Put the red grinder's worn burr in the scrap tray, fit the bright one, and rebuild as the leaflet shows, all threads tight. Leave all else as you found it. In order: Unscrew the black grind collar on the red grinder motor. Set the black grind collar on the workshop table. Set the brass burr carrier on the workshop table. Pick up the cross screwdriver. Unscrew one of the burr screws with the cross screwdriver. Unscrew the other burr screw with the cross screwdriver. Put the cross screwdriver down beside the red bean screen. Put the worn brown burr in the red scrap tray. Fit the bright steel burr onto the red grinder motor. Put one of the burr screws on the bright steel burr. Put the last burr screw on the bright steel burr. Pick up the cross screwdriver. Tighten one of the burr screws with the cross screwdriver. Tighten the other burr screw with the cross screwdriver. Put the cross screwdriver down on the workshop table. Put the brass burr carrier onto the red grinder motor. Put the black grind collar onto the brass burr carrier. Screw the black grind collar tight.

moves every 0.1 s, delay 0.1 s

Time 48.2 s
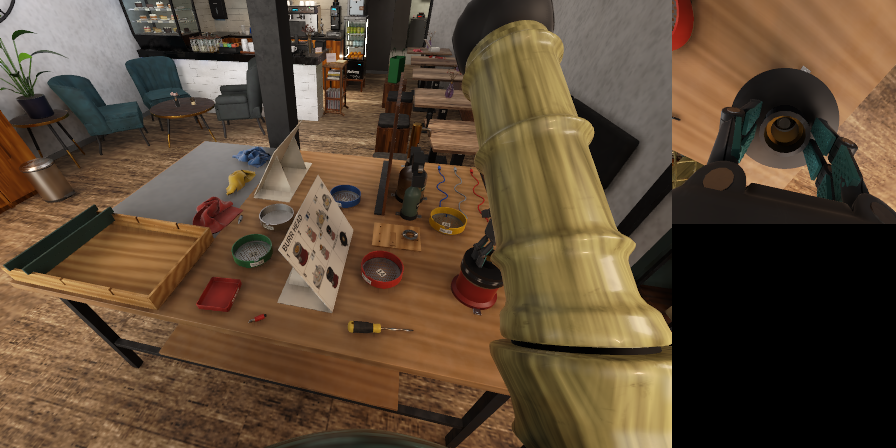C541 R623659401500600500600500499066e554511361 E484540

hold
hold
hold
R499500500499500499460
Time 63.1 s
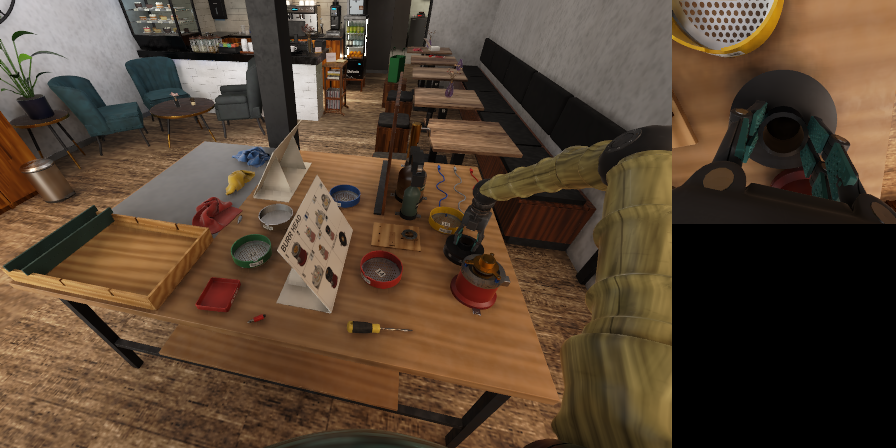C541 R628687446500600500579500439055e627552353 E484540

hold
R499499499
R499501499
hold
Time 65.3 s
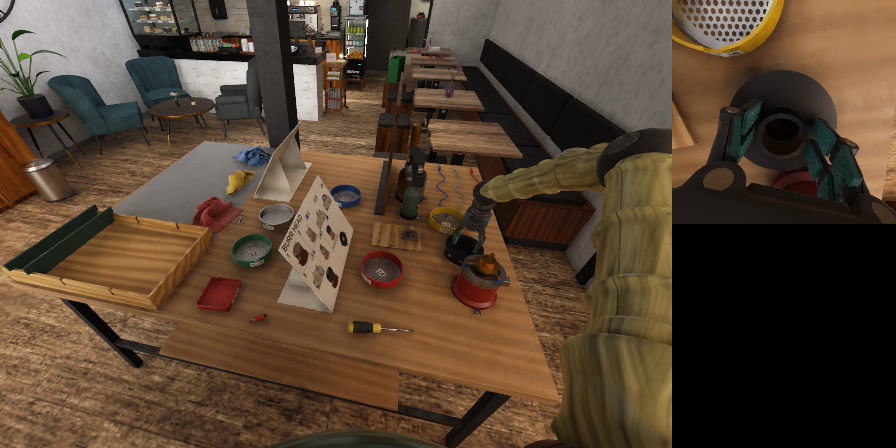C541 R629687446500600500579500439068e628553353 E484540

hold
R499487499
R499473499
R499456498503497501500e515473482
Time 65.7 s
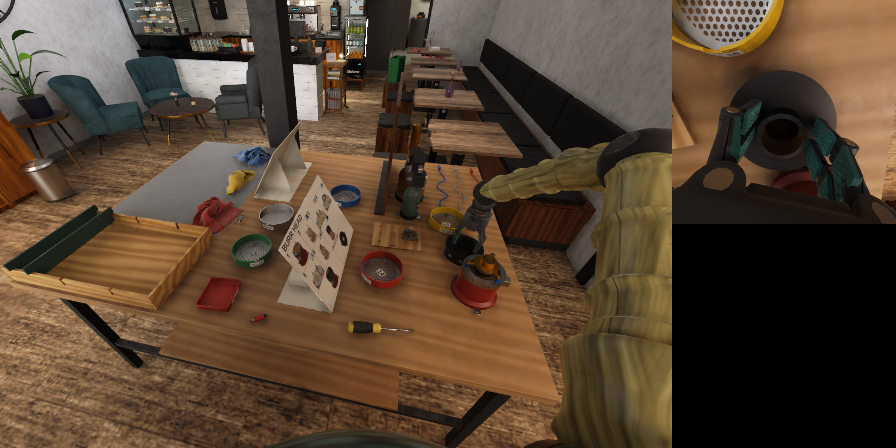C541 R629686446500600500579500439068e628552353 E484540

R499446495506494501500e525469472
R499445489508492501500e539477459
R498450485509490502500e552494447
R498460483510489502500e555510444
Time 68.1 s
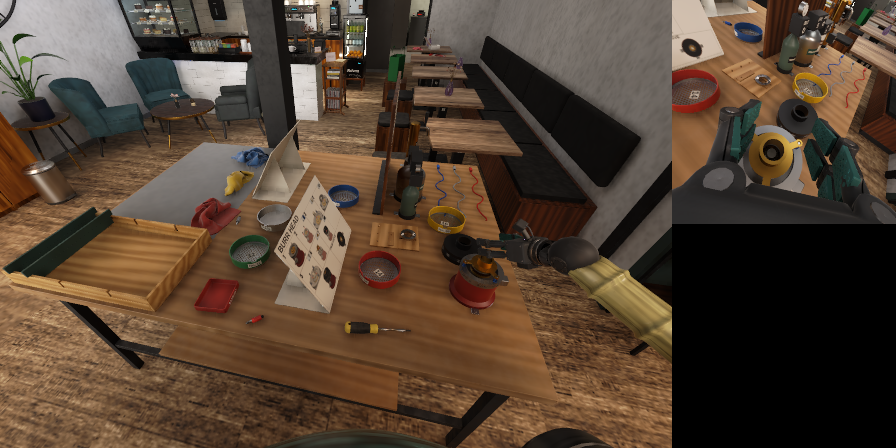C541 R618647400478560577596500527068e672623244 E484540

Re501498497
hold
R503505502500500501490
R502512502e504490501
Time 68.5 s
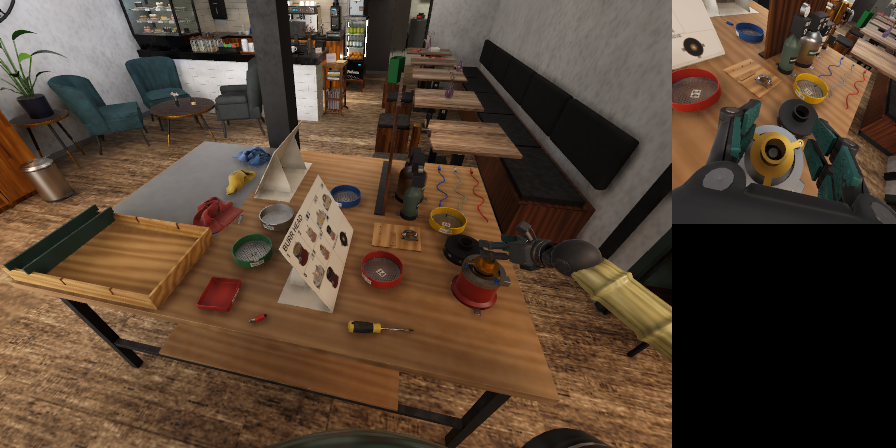C541 R623647401478560577596499528068e677622244 E484540

R498517501e507481503
R496518500e507479504
R496516499e506480504
R496513499e505483504
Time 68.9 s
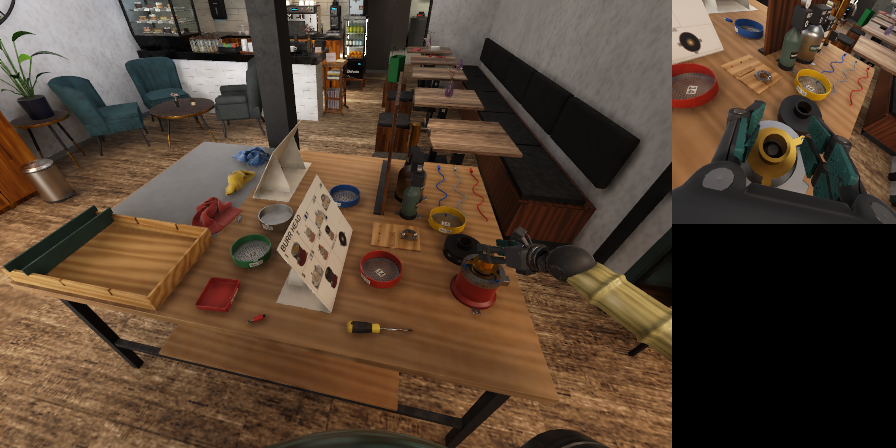C541 R621653401477559577596500528058e677616245 E484540

R496510499e504487504
R497508499e503490503
R498505499e503490503
R498502499
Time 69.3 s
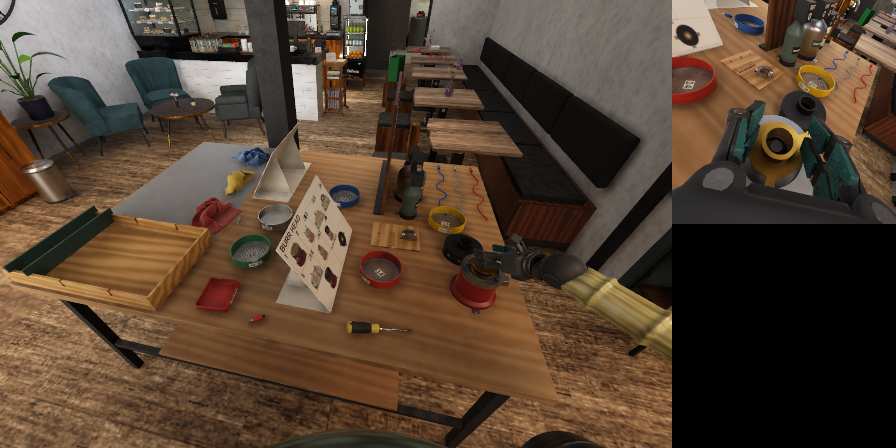C541 R620660401478559577596500528058e678611246 E484540

hold
hold
hold
hold
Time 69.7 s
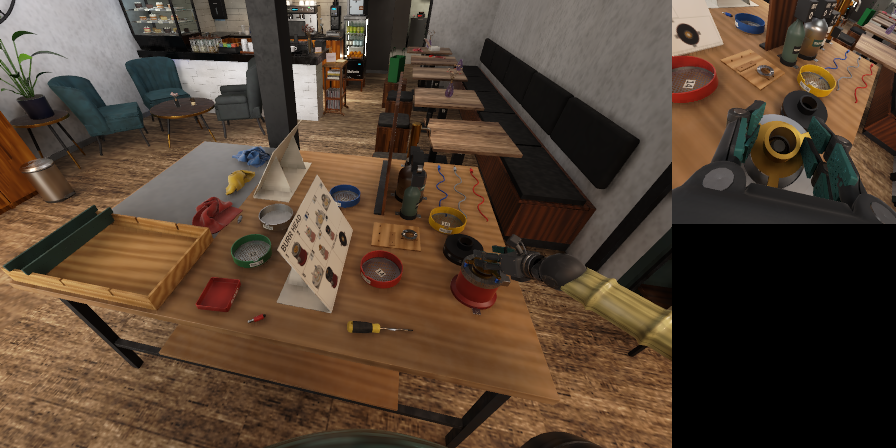C541 R620660401478559577596500528058e680609247 E484540

hold
R503502501
R503502501
hold
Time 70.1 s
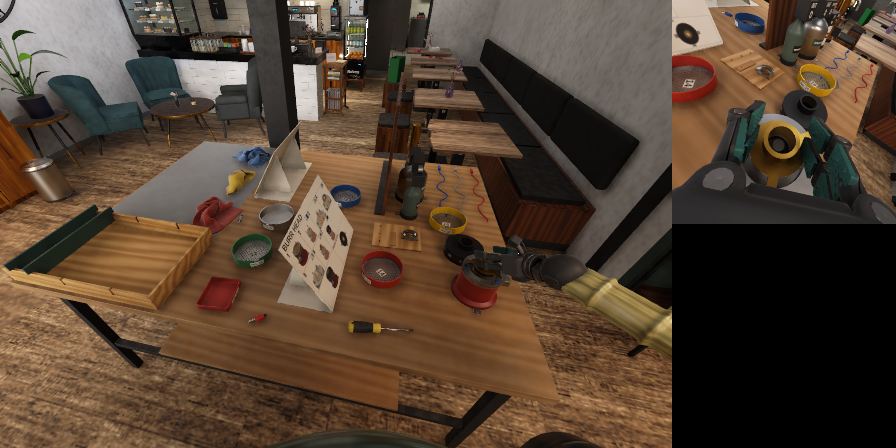C541 R622660401478559577596500528058e681609247 E484540

R499500500
hold
hold
R499500500500500500460
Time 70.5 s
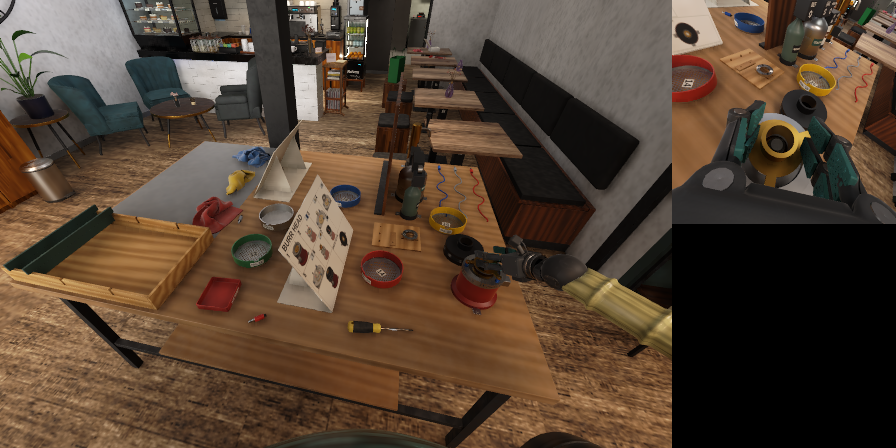C541 R622660402478559577596500528058e681608247 E484540

R499500500500500500460
R500500500500500500460
R501501501500500499490
R500501501500500499490
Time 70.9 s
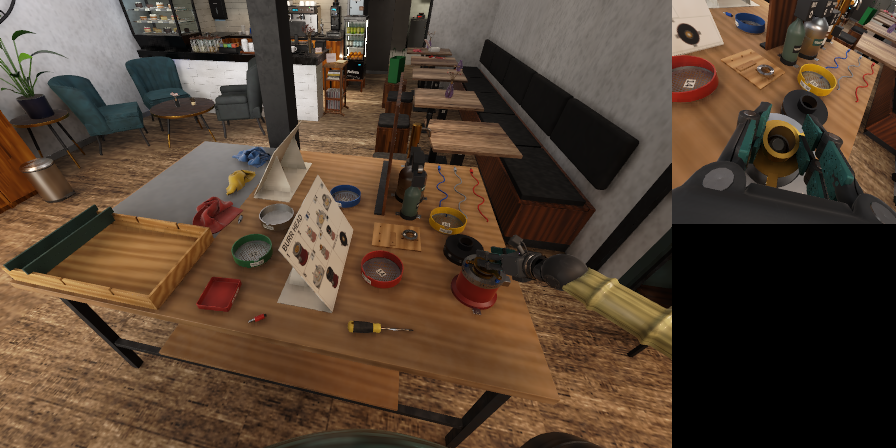C541 R622660401477560577596501528044e681608248 E484540

R500501501500500500490
hold
hold
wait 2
R500497501e501496501
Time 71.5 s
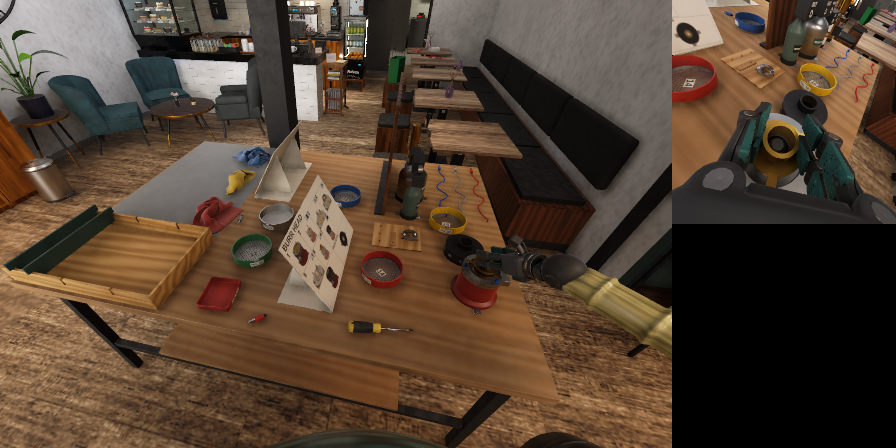C541 R622660401477560577596501528044e681608248 E484540

R500493501e502491502
R500485500e503485502
R499477497e502489497
R495474485e500498484
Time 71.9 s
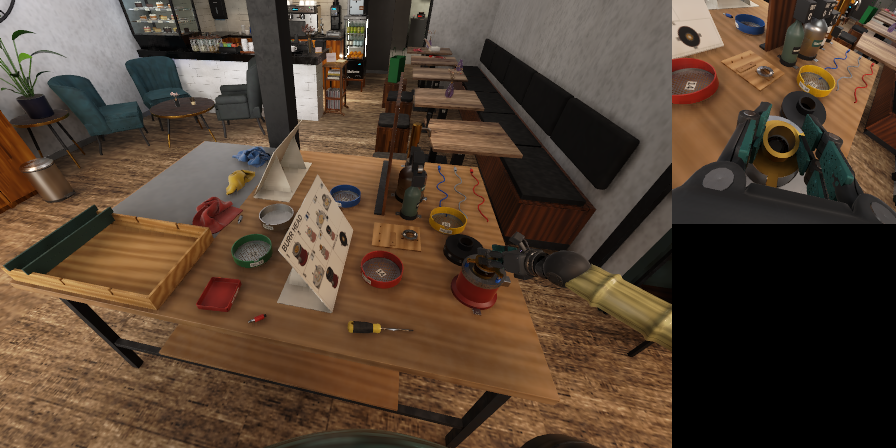C541 R622657401477560577596501528044e681605248 E484540

R490475472
R487477458
R484480449501499500500
R482491444e488511446
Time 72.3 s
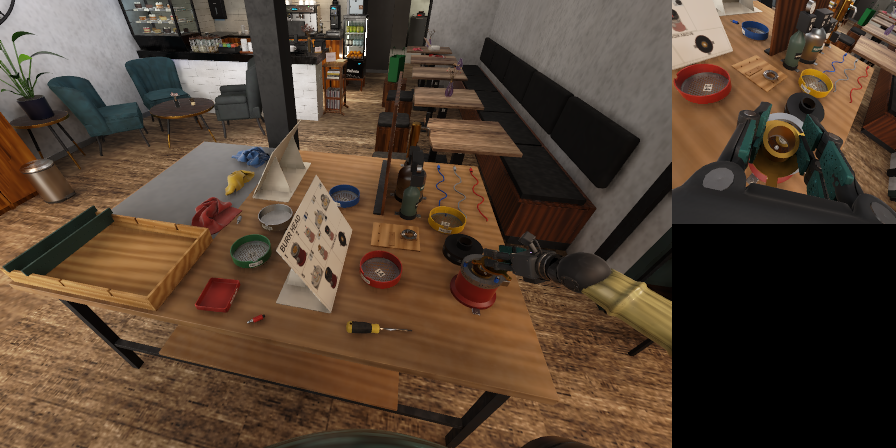C541 R617647387478560577596500528044e679606236 E484540

R481503444e486510445
R482518449500499500500e485509448
R484532455e485506456
R488544465500499500500e494488471
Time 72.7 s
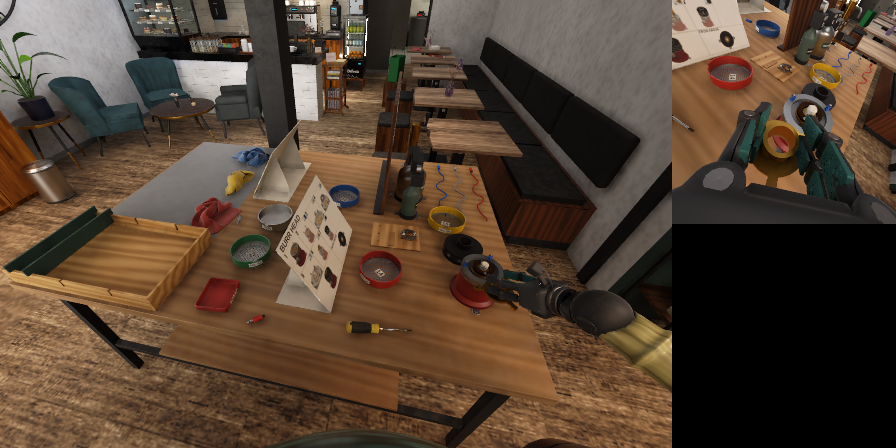C541 R611651365477559577596500528044e673611213 E484540

R493551474e500482486
R498557483e497500493
R501557490e492520495
R501546494499499500500e493521498
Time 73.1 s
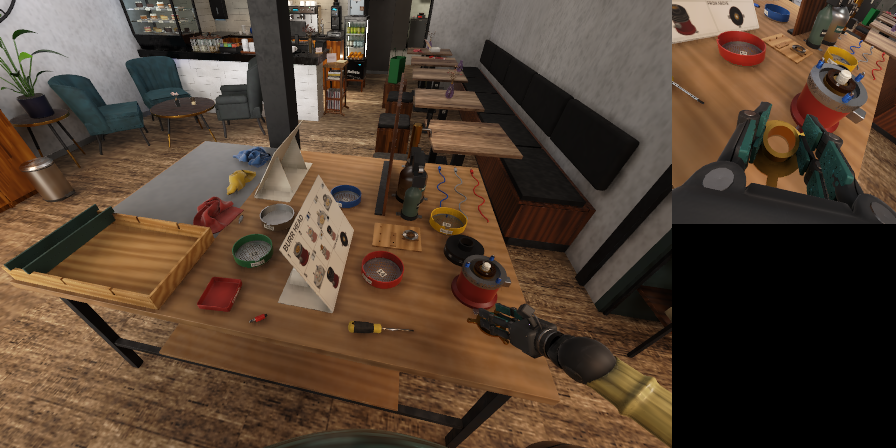C541 R611670356477559577596500529044e673610205 E484540

R498531496e495515500
R497514498
R497503498
R497498499500500500500
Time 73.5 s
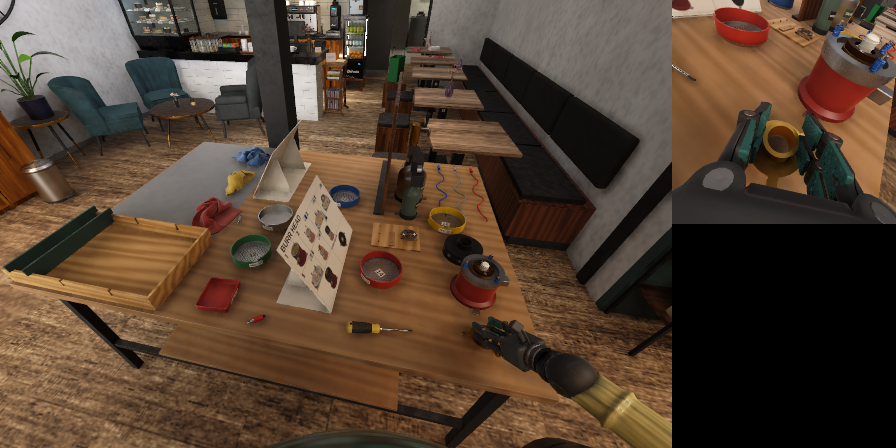C541 R609686354476560577595500530044e668618203 E484540

hold
R501500500
R502506500
R501510500
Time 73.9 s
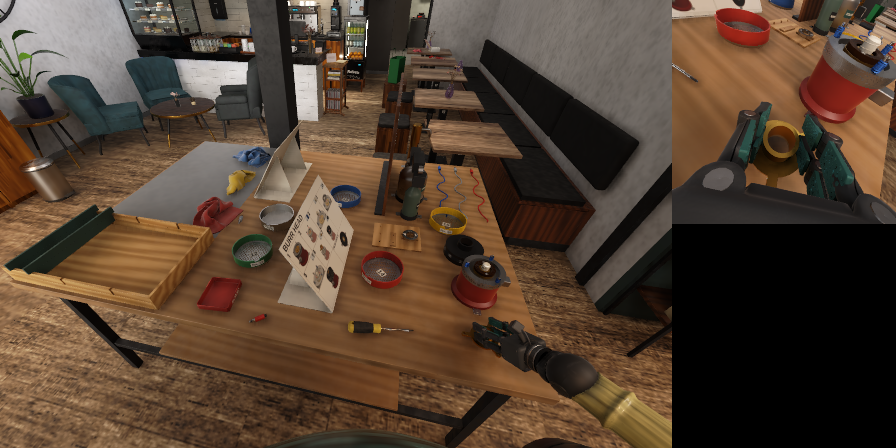C541 R610686354476560577595500530044e670618204 E484540

R499509500
R498507499
R498506499
R500504499
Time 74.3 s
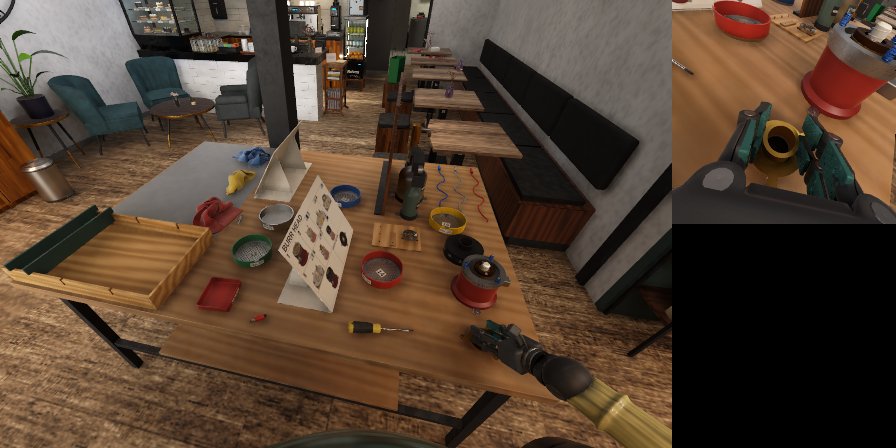C541 R610690354476559577595500530044e669620204 E484540

hold
hold
hold
hold
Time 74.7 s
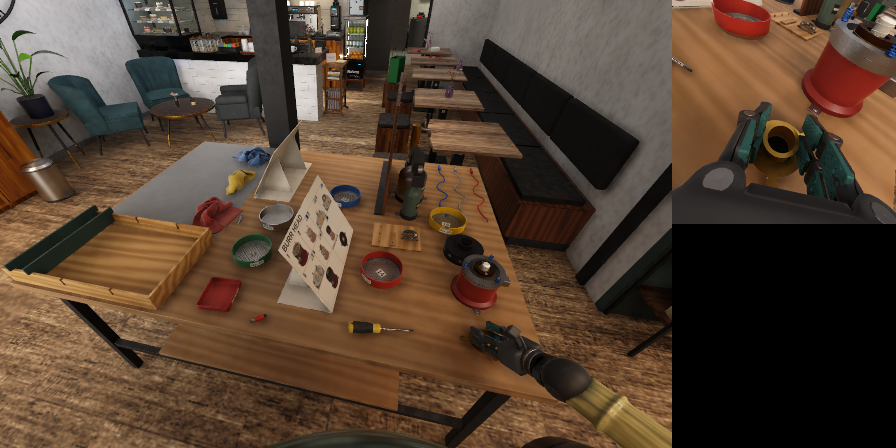C541 R610691354476560577595500530044e669621204 E484540

hold
R498498500
hold
R498498499
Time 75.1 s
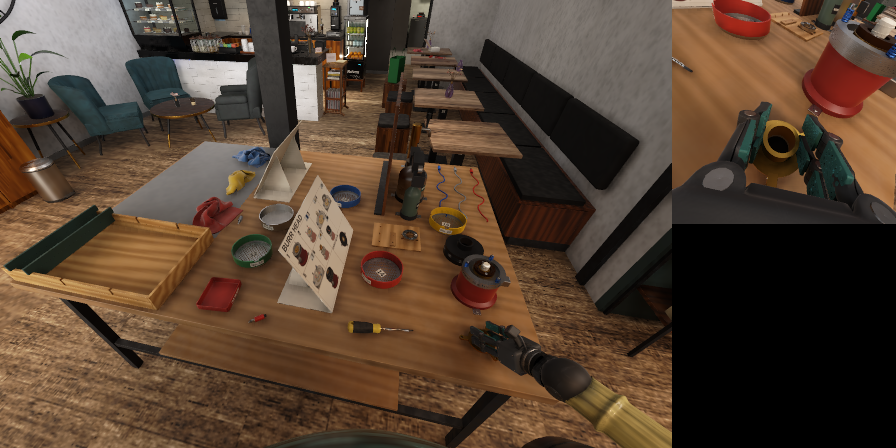C541 R610691354476560577595500530044e669621204 E484540

hold
hold
hold
R500500500
R500501500
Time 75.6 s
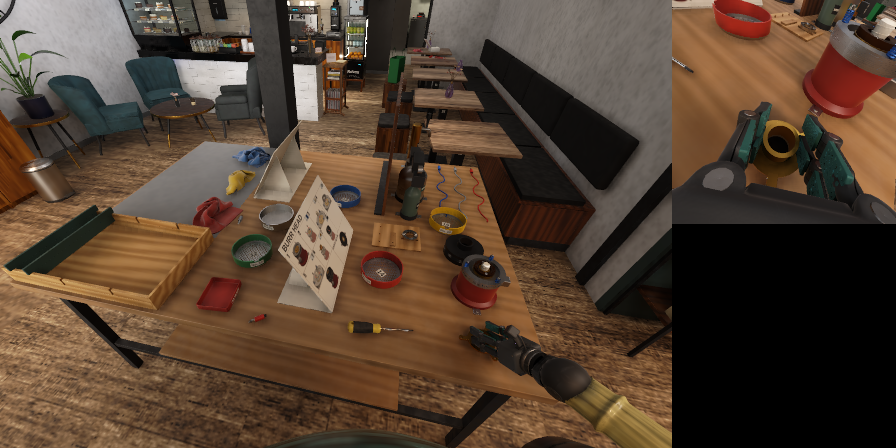C541 R610691354476560577595500530044e669621204 E484540

hold
hold
R499499499
hold
hold
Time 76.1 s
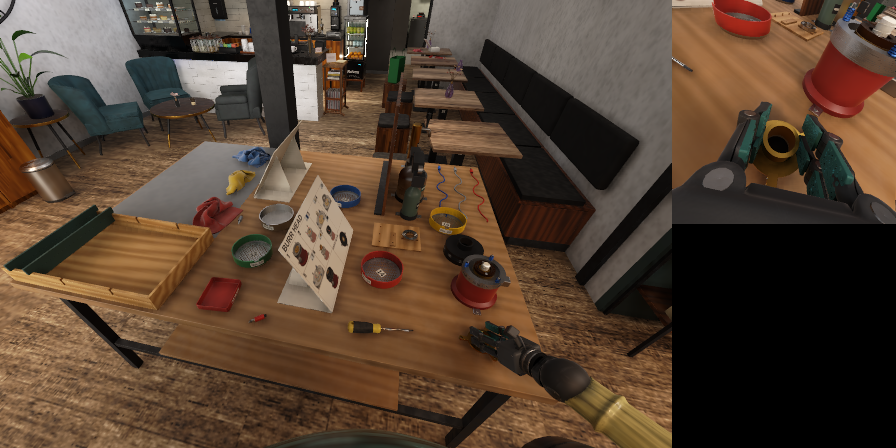C541 R610692354476559577595500530044e669621204 E484540

hold
R499501500
R499502500
hold
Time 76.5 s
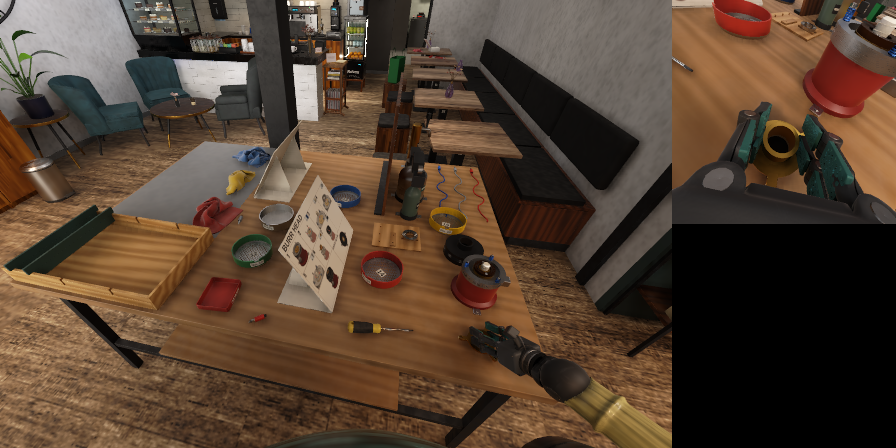C541 R610692354476559577595500530044e669622204 E484540

hold
R500502500500500500515
hold
hold
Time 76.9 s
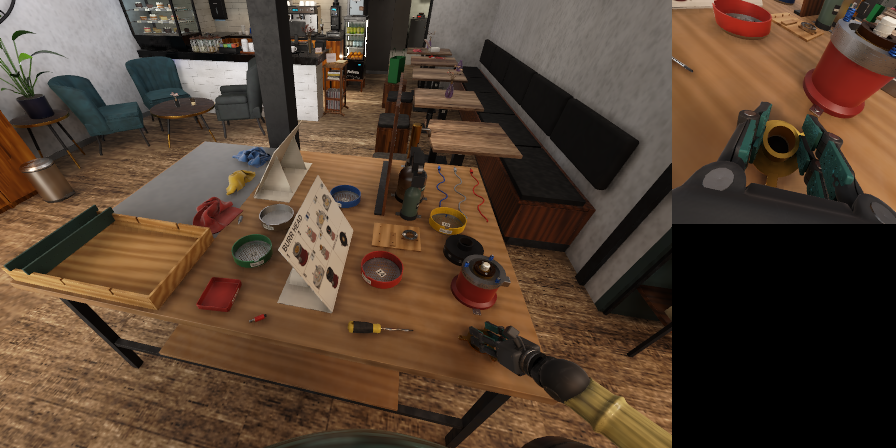C541 R610692354476559577595500530047e669622205 E484540

hold
hold
hold
R500492499
R499482499
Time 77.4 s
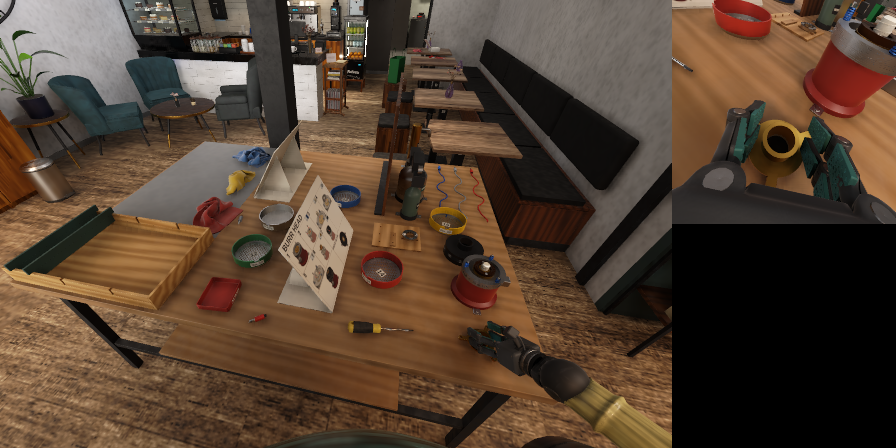C541 R610692354476559577595501530059e669622205 E484540

R499470500e505485498
R499463500e506481498
R499461500e507478499
R499466500e506480499
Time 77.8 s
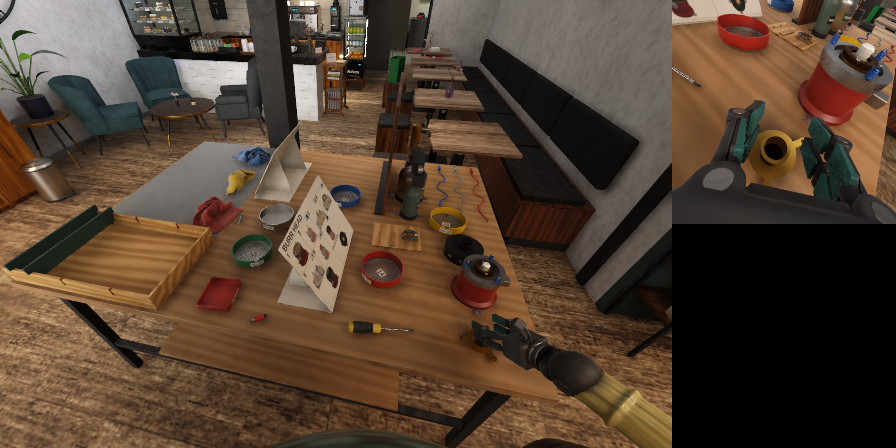C541 R610683354476559577595500530059e671615204 E484540

R499480500e503489499
Re501496500
hold
hold
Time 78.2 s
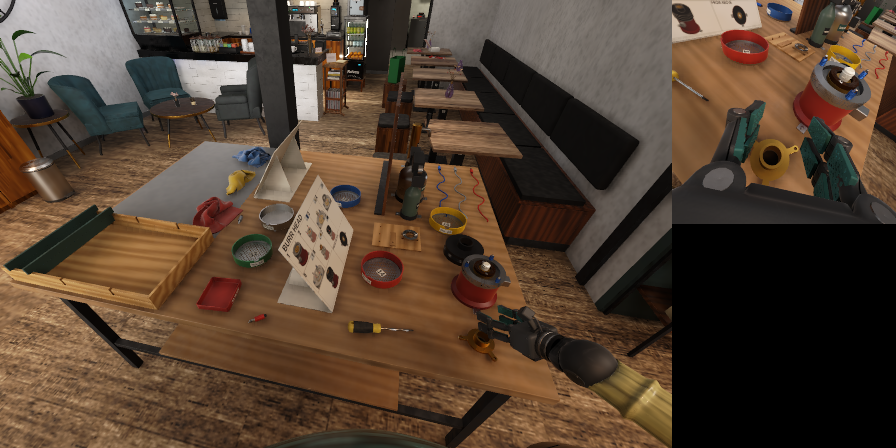C541 R610671354476560577595500530059e673609204 E484540

R496500502494500498500e506496513
R490500504487501497500e514490531
R479502510482502497500e520488555
R469503514478504497500e519497575
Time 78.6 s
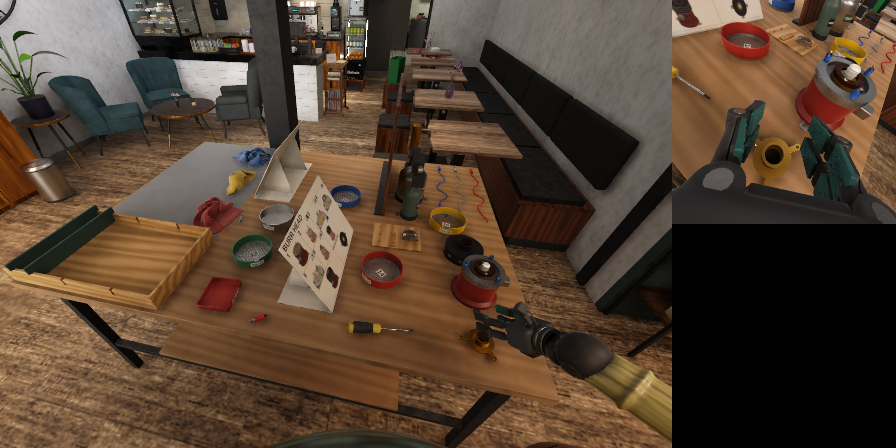C541 R608671355477566571596501529059e675607210 E484540

R465501514479506498500e515498580
R465500512482507499500e512490579
R466501511484507500500
R468501510486508501500
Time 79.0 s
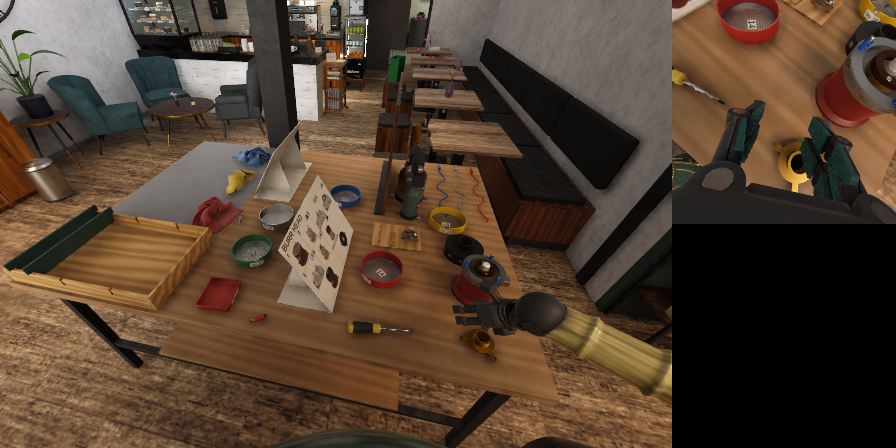C541 R594672360484585550598506521059e682605242 E484540

R469501508488509501500
R470501506490509501500
R470501506490509501500
R470501506490510501500
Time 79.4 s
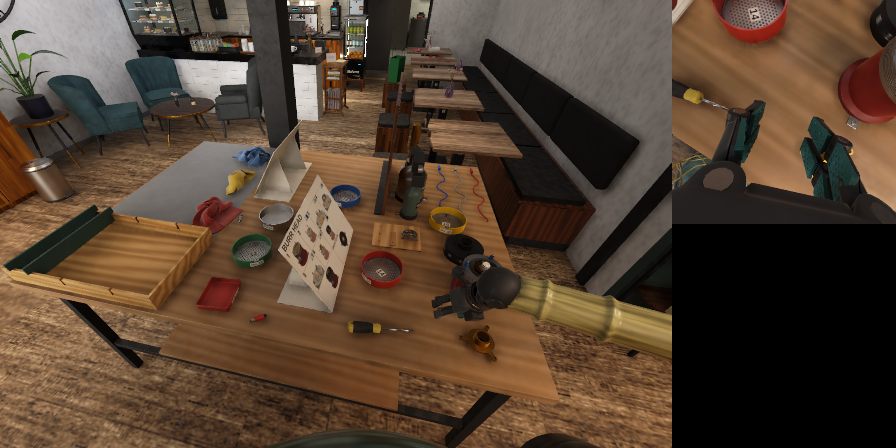C541 R581673363489593536599509506059e681592274 E484540

R470501505491511501500
R470501504492512502500e476463561
R469501503492513502500e472468558
R465502503491516502500e466470560
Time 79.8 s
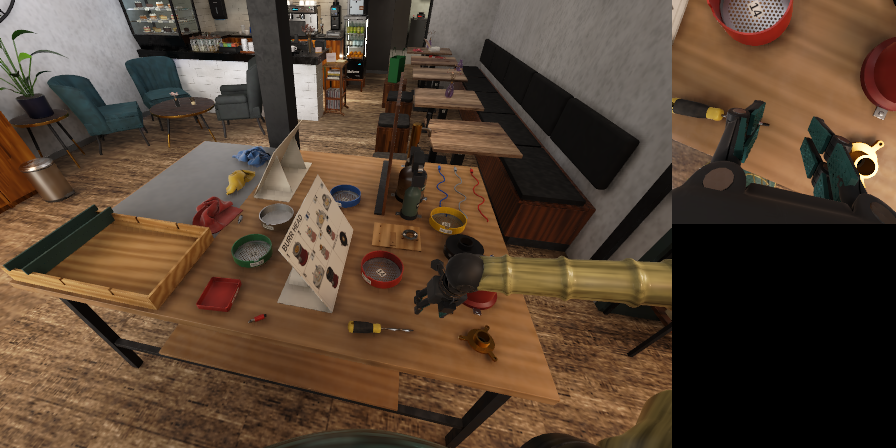C541 R570674365493596526599510490059e673573303 E484540

R461503503491519502500e461474560
R457503502491522502500e456480558
R452503500491528502500e451484558
R447505498491535502500e446490557
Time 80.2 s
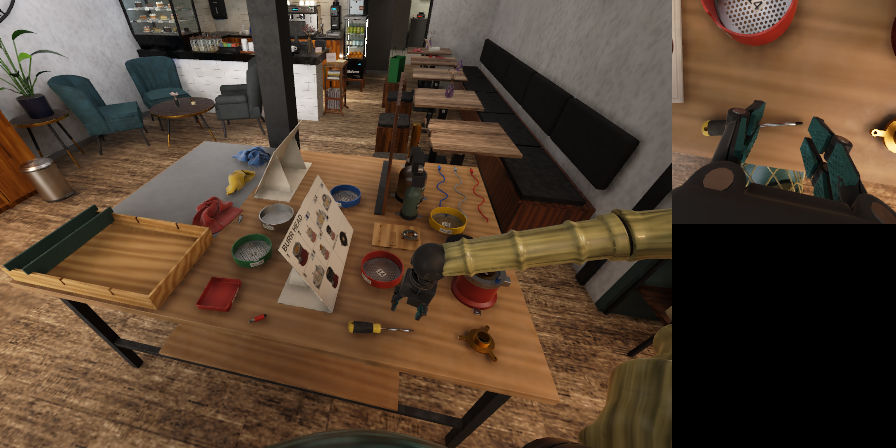C541 R552675367496599513591509459059e656562329 E484540

R447507496492540501500e447497551
R451507495494542501500e453504541
R458508494496544501500e461508532
R466510493497544501500e469511524
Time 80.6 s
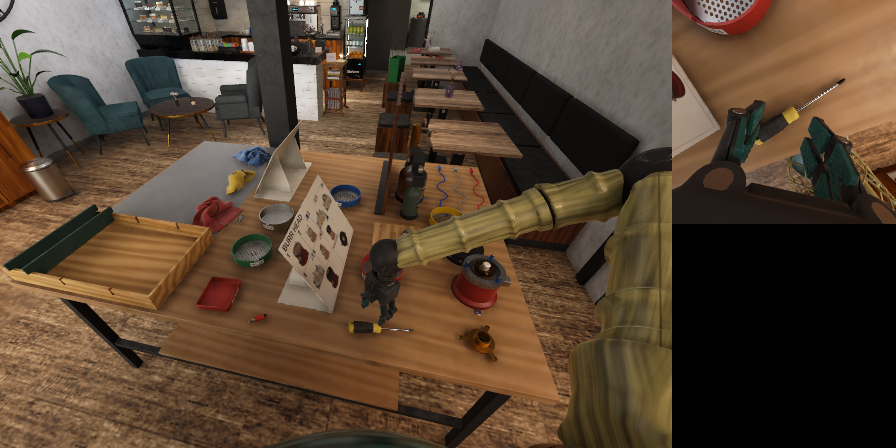C541 R530678365500600503554502416059e633560351 E484540

R478511495499537501500e482513514
R489509498500527501500
R496505499500515501500
hold
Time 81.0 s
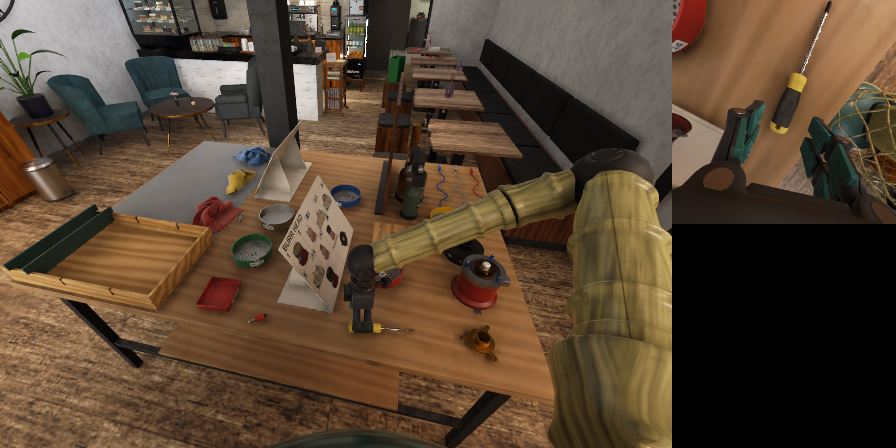C541 R520683363501600500502500400059e623564358 E484540

hold
R500500500500500500500
hold
hold
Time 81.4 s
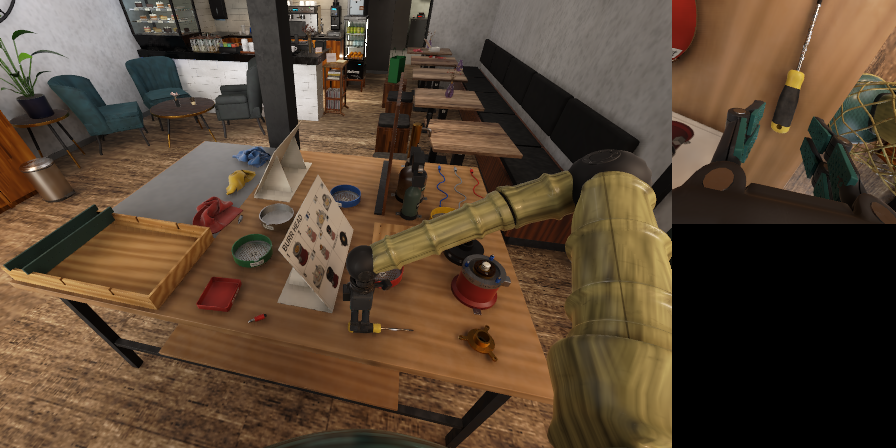C541 R519683363500600500497500400059e623565359 E484540

Re496490502
Re488479505
Re481472507
Re479470507
